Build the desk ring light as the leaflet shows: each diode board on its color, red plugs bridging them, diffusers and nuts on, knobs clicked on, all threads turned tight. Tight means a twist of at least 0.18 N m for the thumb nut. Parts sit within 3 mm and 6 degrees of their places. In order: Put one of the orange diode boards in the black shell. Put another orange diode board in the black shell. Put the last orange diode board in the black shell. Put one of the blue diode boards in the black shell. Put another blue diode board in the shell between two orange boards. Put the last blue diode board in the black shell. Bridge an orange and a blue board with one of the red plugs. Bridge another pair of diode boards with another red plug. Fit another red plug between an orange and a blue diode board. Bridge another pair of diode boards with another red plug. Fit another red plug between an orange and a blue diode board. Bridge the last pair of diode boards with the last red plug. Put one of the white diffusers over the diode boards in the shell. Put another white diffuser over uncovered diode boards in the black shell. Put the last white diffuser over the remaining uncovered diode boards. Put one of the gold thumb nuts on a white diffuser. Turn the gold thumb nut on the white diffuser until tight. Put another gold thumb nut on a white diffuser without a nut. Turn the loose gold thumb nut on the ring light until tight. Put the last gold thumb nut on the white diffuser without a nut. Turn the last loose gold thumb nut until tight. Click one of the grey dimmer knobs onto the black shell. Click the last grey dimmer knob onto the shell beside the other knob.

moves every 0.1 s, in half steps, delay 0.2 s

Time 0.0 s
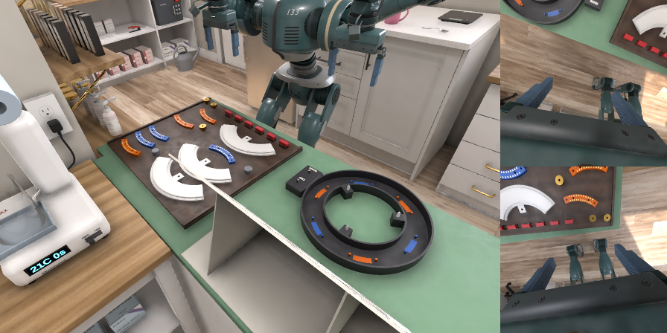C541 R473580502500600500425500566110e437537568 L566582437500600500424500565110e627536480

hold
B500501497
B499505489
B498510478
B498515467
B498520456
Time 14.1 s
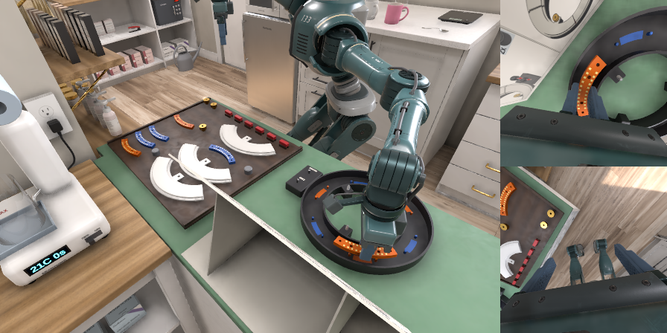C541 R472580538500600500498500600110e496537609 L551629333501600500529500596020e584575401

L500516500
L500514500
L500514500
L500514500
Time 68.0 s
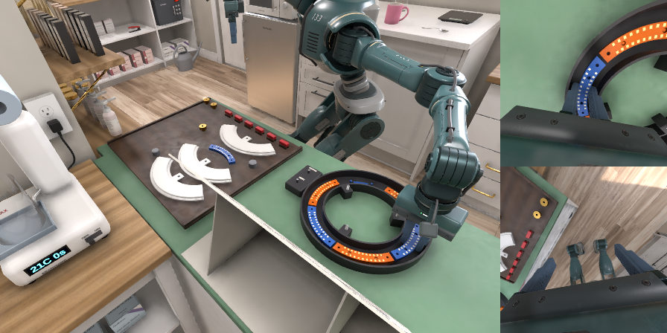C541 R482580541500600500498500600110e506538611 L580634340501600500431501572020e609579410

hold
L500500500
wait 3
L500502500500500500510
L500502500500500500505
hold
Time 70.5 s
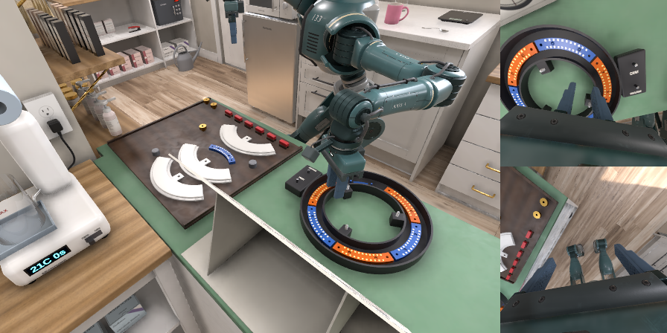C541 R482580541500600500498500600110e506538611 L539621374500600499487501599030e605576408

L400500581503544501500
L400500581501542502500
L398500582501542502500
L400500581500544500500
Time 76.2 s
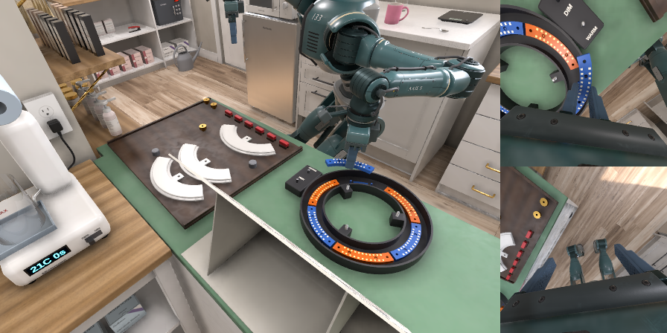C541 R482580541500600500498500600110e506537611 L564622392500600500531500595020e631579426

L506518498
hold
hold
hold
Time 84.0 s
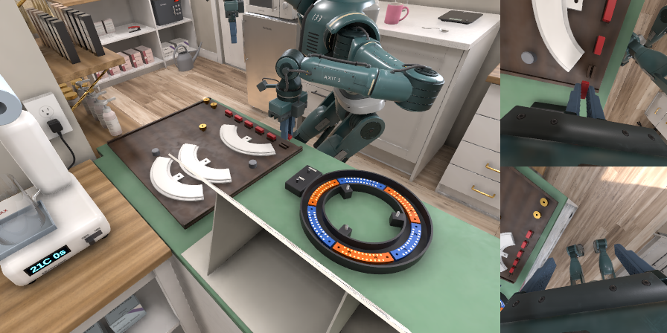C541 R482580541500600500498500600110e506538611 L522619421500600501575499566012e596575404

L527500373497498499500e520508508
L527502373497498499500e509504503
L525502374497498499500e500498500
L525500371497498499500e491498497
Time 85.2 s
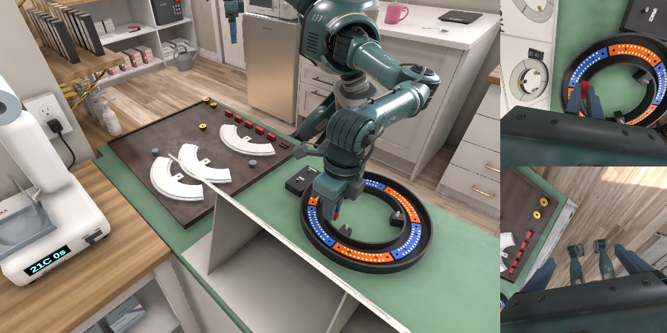C541 R482580541500600500498500600110e506538611 L538621346499600502572499569012e585574402

L500520493
hold
hold
hold
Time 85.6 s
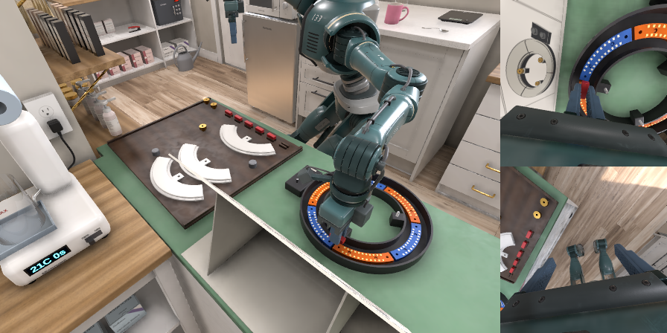C541 R482580541500600500498500600110e506538611 L539626341500600500572500569012e582574402

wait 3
L498506504
L496510505
L498516504
L501520502
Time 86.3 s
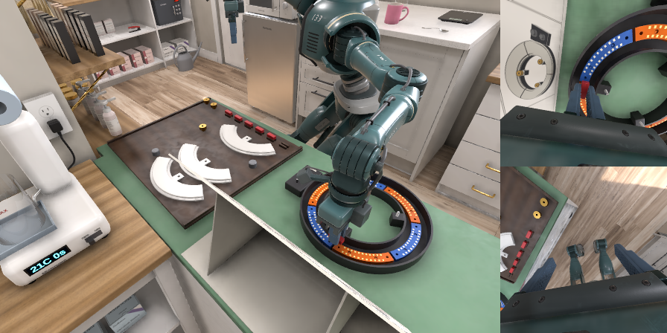C541 R482580541500600500498500600110e506538611 L538627341500600500572500569012e583574402

L503520501
L500514500
L500512500
L500510500
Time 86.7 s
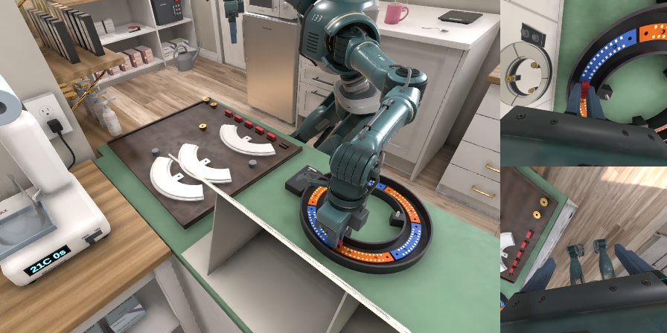C541 R482580540500600500498500600110e506538611 L539631341500600500572500569012e583574402

L500506500
hold
hold
L500502500
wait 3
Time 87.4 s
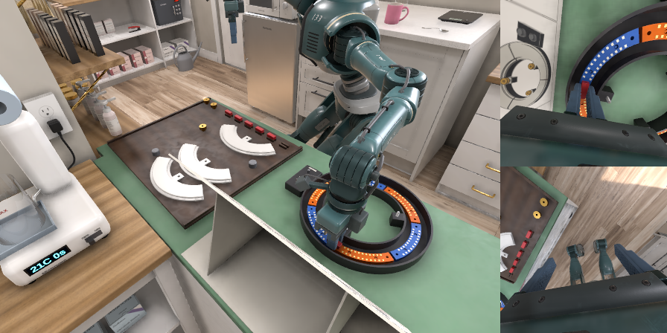C541 R482580541500600500498500600110e506538611 L538632341500600500572500569012e583574402

L500500500
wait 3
L500500500500500500510
L500500500500500500508
hold
hold
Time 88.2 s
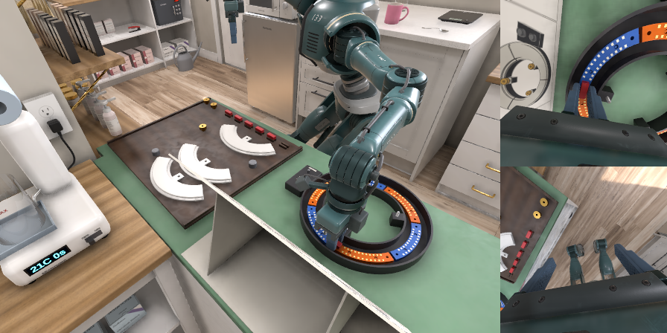C541 R482580541500600500498500600110e506538611 L538632341500600500572500569020e583574402

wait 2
L500488500
L499472503
L494452523
L486446551
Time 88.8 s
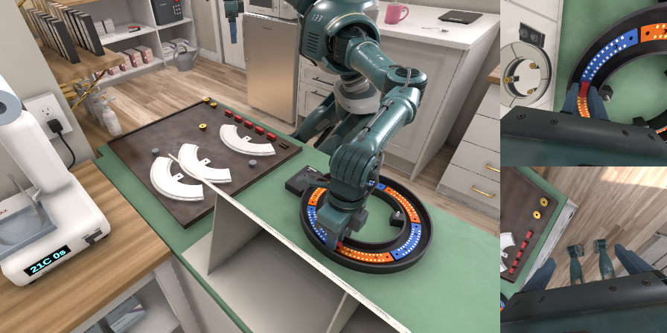C541 R482580540500600500498500600110e506538611 L538629342500600500572500569020e583574402

L476462585
L469484614501500502500
L465498629503502501500
L464502631e535506508
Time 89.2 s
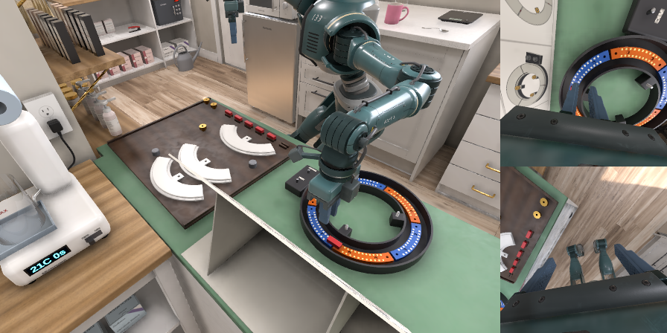C541 R482580540500600500498500600110e506538611 L534621358500600499572501569020e594574404

L464502631e521508505
L465502633503502501500e509506503
L465502633
L464502631504502499500
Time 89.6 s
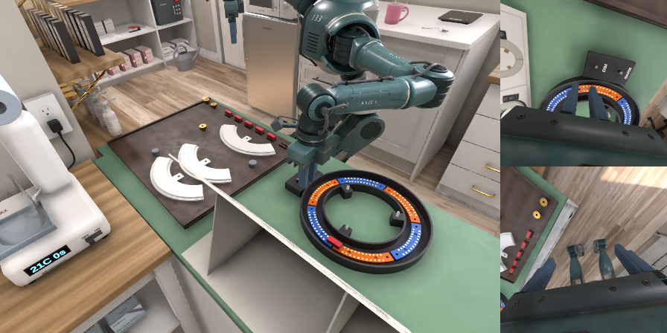C541 R482580541500600500498500600110e506538611 L527621385500600499573501568020e599574405

L464502631
L464502631503502501500
L464500631503502501500
L465502629
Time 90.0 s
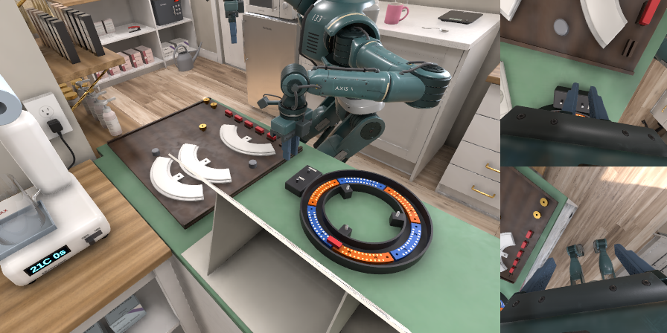C541 R482580541500600500498500600110e506538611 L519621415500600499574501567020e594574404

L467504622
L472506607503502501500
L481508578
L488510547
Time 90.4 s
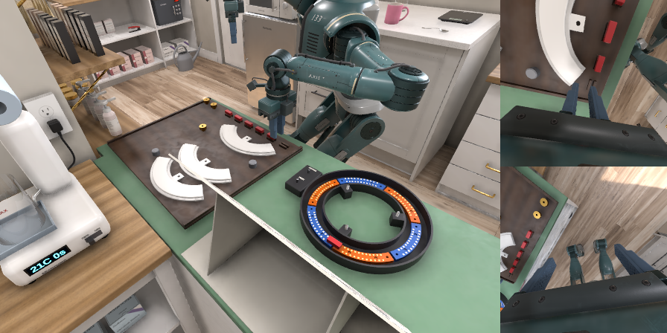C541 R482580541500600500498500600110e506538611 L513622437499600499575501567020e579574402

L493508522502500499500
hold
hold
hold
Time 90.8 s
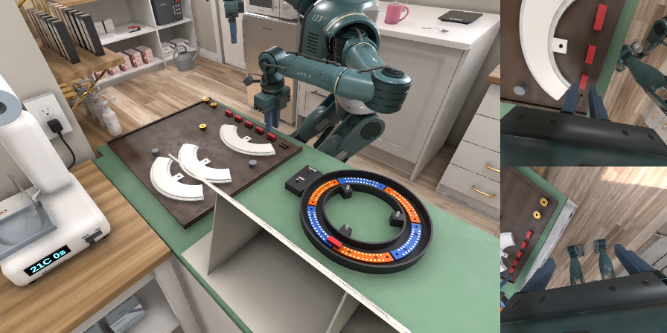C541 R482580540500600500498500600110e506538611 L511623443500600500575500566020e573574401

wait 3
L500506500
L498516501
L498526501502502499500
L498528501
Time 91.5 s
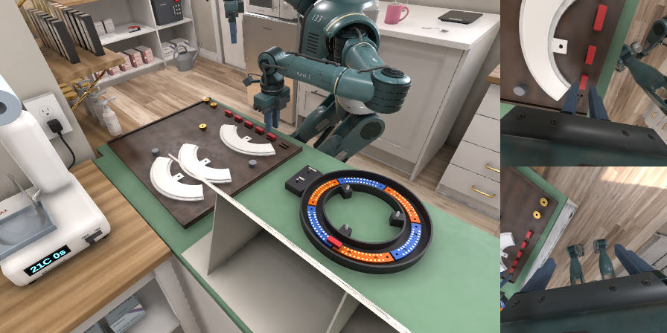C541 R482580541500600500498500600110e506538611 L511624443500600500575500566020e574574401

L500526500
L500520500
L500514500
L500508500
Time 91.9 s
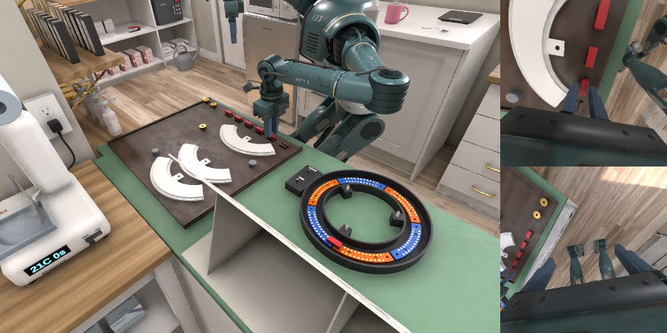C541 R482580541500600500498500600110e506538611 L511630443500600501575499566020e573575401

hold
hold
L500500500500500500480
hold
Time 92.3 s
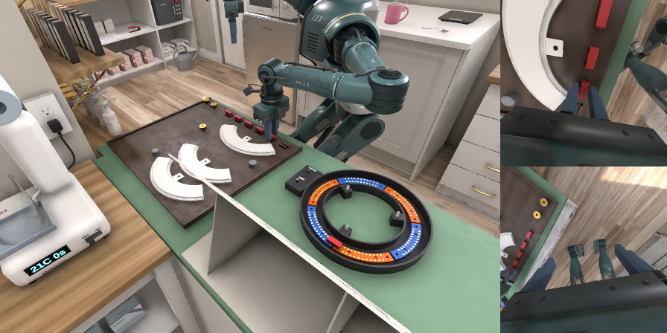C541 R482580541500600500498500600110e506538611 L511631443500600501575499566020e573575401

hold
hold
hold
hold
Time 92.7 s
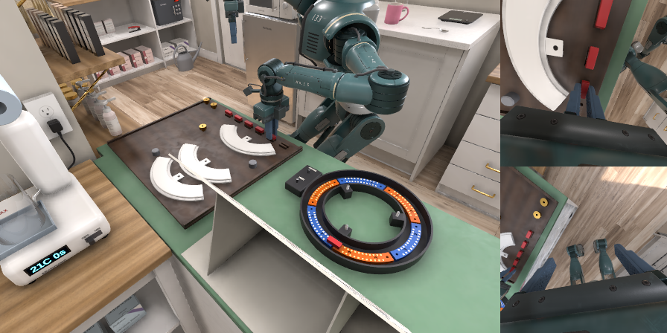C541 R482580541500600500498500600110e506538611 L511631443500600501575499566012e573575401

L500486500
L501470497
L504452485498506501500
L509440464498514501500
L520452433500526500500
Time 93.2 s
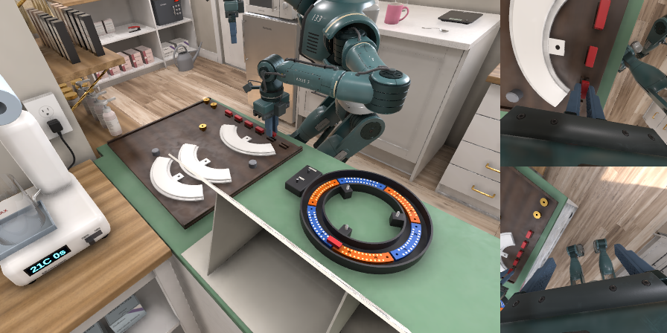C541 R481580541500600500498500600110e506538611 L511625442500600500576500565012e575574401

Re500498500 L526472404500538500500e569504506
L531490389500544500500
L532498384498546501500
L534502380497546499500
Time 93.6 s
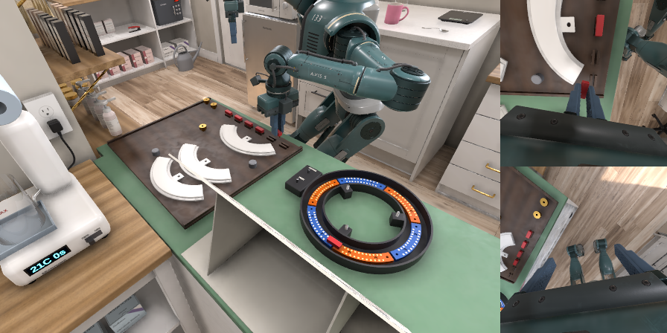C541 R482580540500600500498500600110e506538611 L517618421500600501591500540012e588574403

L534500380496546501500
L534500380497548502500e535504508
L532500381498548501500e523506506
L532502384497546499500e511502502
